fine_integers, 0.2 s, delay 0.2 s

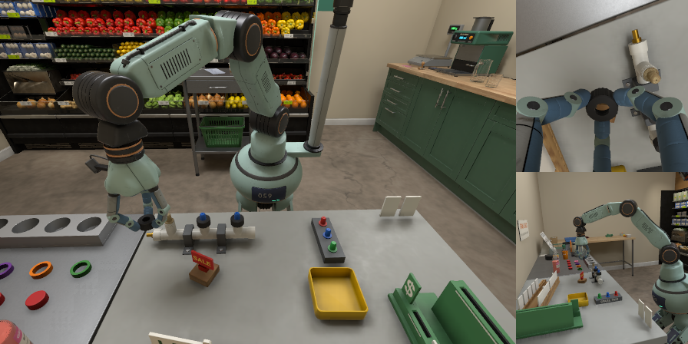R 464 -305 149, 0 0 -100, -65 76 0, 27, tips 0 -22 146, 19 11 146, -18 11 146. Base. Camera 857 -96 499, -85 5 -52, 6 100 1
46417,-30455,14906,-10840,29485,-33,2727,0,-2200,14567,1925,1067,14608,-1799,1062,14572,0,0,0

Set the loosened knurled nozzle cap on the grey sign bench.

50225,-31117,7634,-11106,29276,-58,1231,0,-403,13743,-458,-50,13212,217,-324,13370,-6,4,0
